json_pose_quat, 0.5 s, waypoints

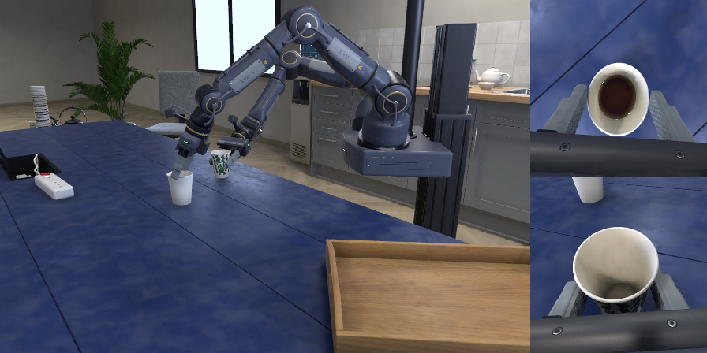R 602 124 801, 35 84 -42, 92 -38 0, 58. L 652 393 846, 43 -2 -90, -4 -100 0, 65. Camera 261 1496 1172, 13 -95 -29, -99 -13 -1
{"right": {"position": [0.602, 0.124, 0.801], "rotation": [0.298, -0.702, -0.469, -0.446], "gripper": 0.058}, "left": {"position": [0.652, 0.393, 0.846], "rotation": [0.004, 0.975, -0.019, 0.222], "gripper": 0.065}}

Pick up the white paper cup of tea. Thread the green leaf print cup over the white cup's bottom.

{"right": {"position": [0.596, 0.132, 0.823], "rotation": [0.313, -0.685, -0.490, -0.438], "gripper": 0.057}, "left": {"position": [0.649, 0.390, 0.870], "rotation": [0.011, 0.974, -0.044, 0.220], "gripper": 0.064}}
